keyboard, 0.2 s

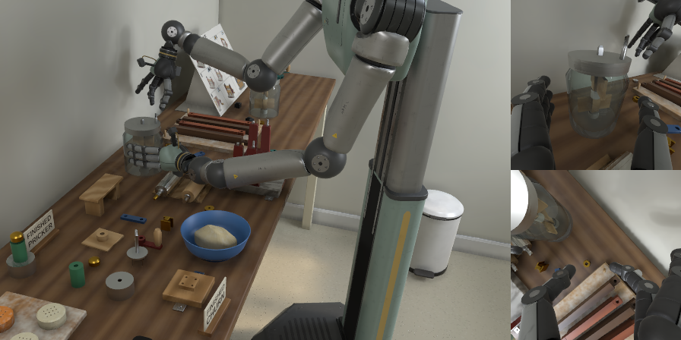R -290 639 1650, -21 94 -27, -60 10 80, 51, tips 0 -41 145, 23 102 129, 0 28 147, -23 103 129. L -262 692 1418, -68 9 72, 73 -1 69, 126, tips 0 76 145, 23 -74 146, 0 -74 147, -23 -74 146. Base. Camera 792, 3 47 88, 100 -6 0

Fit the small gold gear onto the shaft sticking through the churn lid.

R> d13 f30 s3 k1 q13 j3 x12 thumb 0 7 0
